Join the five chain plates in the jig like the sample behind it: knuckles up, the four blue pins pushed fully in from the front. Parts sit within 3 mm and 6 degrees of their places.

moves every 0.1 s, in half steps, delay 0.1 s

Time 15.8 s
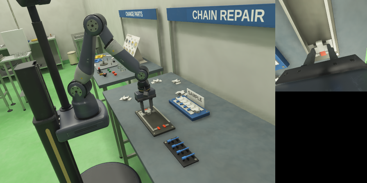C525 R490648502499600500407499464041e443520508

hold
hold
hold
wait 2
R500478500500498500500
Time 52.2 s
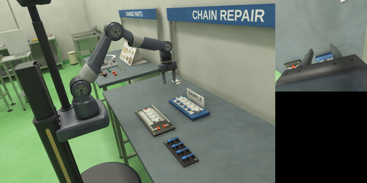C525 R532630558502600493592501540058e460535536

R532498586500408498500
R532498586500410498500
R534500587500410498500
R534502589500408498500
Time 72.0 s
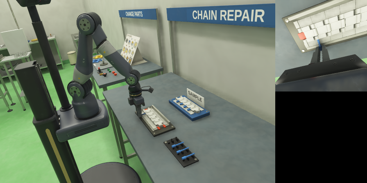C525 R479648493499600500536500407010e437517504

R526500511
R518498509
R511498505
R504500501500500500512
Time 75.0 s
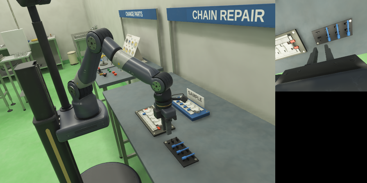C525 R510635427500600501535501406026e451534475

R515542467
R505528489
hold
hold
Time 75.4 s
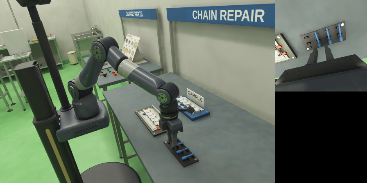C525 R513642420500600500535500406026e456543468

hold
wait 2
R499498504
hold
hold
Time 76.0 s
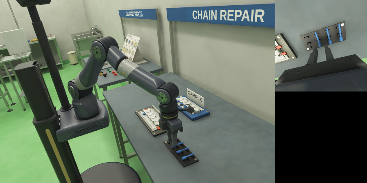C525 R513642420500600500535500406026e456543468

R500498502
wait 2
R497512503
R497528505500498500500
R497532503
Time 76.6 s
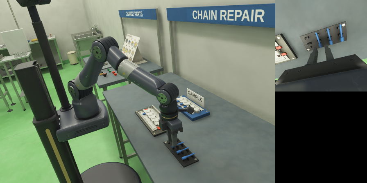C525 R513643421500600500535500406026e456543468

R498524501500500500474
R500512502500500500500
hold
hold
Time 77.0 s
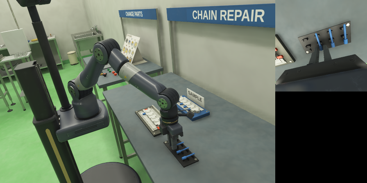C525 R513648421500600500536500407017e458546467

hold
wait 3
R498478501
R495454505
R481434528
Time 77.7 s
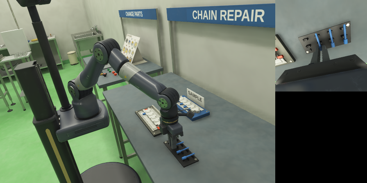C525 R513648421500600500536500407010e457545467

R463430557
R449448582
R437474598
R433492605
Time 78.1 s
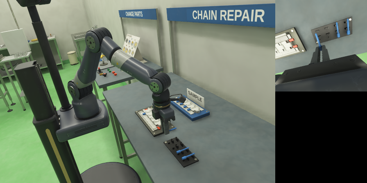C525 R506634432501600500536500407010e449532476

R432496609
R433498605
R432500607
R435504603
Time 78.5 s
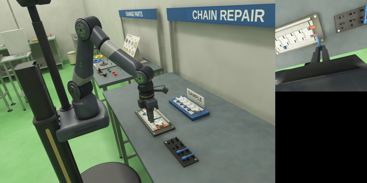C525 R491633456500600500536499407010e437520490

R436514600
R446536583
R459556564
R476558537
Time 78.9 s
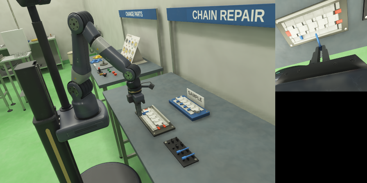C525 R478637477500600499535499407010e429514500

R490550516
R497528503
hold
hold
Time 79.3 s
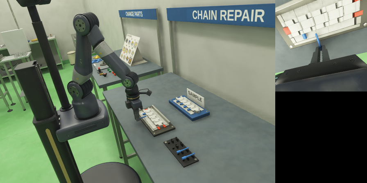C525 R475647482500600500536500407010e435517499

hold
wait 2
R500500498
hold
hold
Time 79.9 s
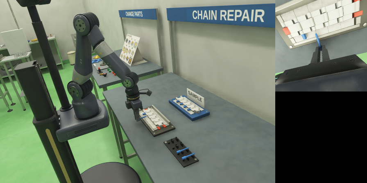C525 R475647482500600500535500407010e435517499

hold
R503504503
R507506504
R507504504
R507502504
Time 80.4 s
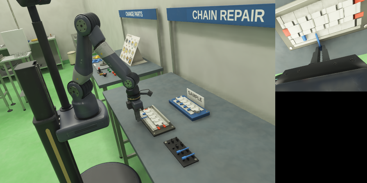C525 R476648482500600500535500407010e436517499

R509500504
R513500505
R520500509
R528500511
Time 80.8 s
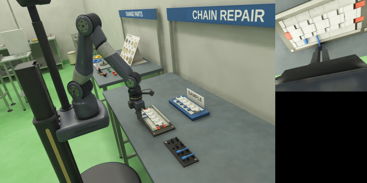C525 R479648483500600500536500407010e437518499

R530500512
R530500512
R527500509
R519500507
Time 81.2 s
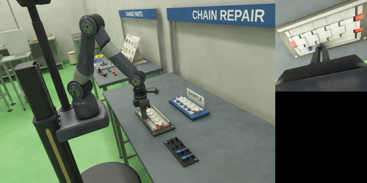C525 R485648486500600500535500406010e441519500

R510500502
R502500500500500498512
hold
hold
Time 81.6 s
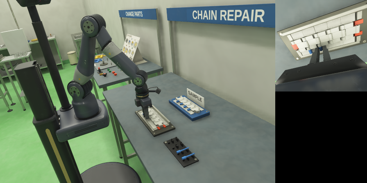C525 R487648486500600500536500407018e442520500

hold
hold
hold
R498476500
R501452494500500500504
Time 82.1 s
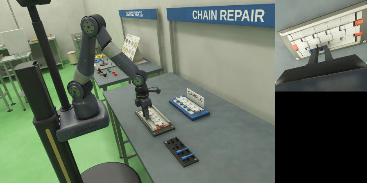C525 R487648486500600500536500407022e442520500

R513432466
R525430434
R536450406500502502500
R545476387
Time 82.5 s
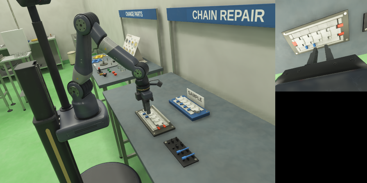C525 R491634477501600500536500407026e435517500

R549494378
R546500382
R547502378
R546502380
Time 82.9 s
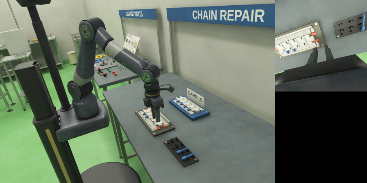C525 R500632454500600501535501406026e443523488

R548502380
R548504380498502500500
R545516387
R539528401
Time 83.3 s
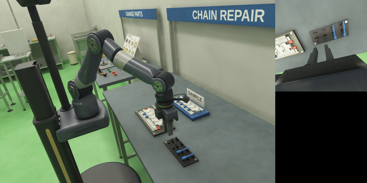C525 R511633424500600501534501406026e452536473

R527540433
R515542467
R504526491
hold
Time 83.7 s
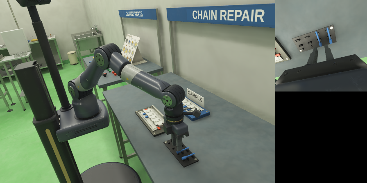C525 R516641411500600500534501406026e458550463

hold
R500498502
R500500502
R499514504500498500500
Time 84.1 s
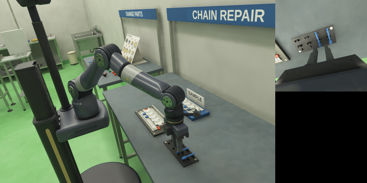C525 R517642411500600500534500406026e458550463

R499526506500496500500
R499528504
R497522503500500500474
R498512501
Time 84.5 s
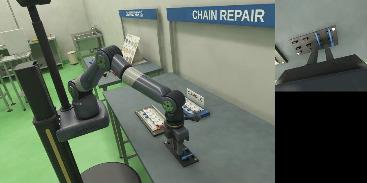C525 R517647412500600500536500407025e459552462

hold
R500500502
hold
hold
R498478501
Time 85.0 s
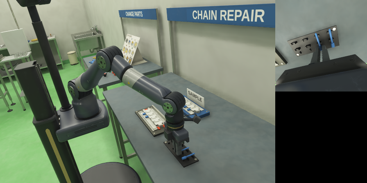C525 R517648412500600500536500407010e460553462

R494454507
R481432528
R463430557
R446448583
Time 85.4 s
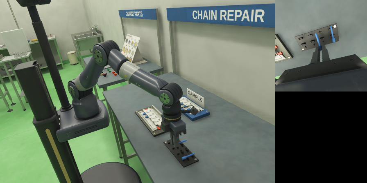C525 R515640414500600500536500407010e457547465

R436474601
R432490607
R433496605
R432498607
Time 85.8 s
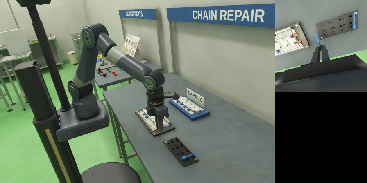C525 R502633434500600500535499407010e446529478

R432498609
R432504609
R433514603
R443536587
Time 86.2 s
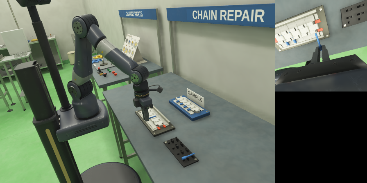C525 R488633458500600499535499406010e435518491

R459556566
R476560539
R490548516
R497530505
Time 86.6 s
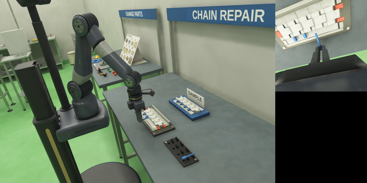C525 R479643472500600500535500406010e434517496

hold
hold
hold
R502502500
R506506501
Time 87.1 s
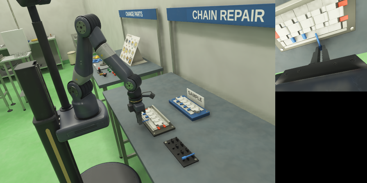C525 R478647473500600500535500406010e437518494

R508504502
R510500502500500498500
R512498503
R513500505
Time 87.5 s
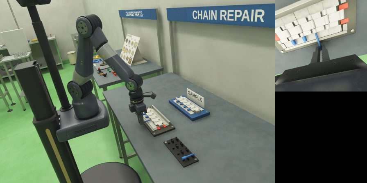C525 R480648474500600500535500406010e439519494

R520500509
R526500511
R530500512
R530500512
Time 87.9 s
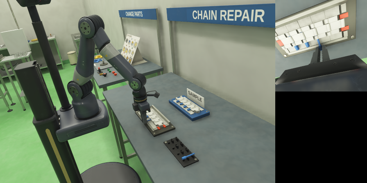C525 R484648475500600500535500406010e441520495

R527500509
R519500507
R510500502
R504500501500500500512
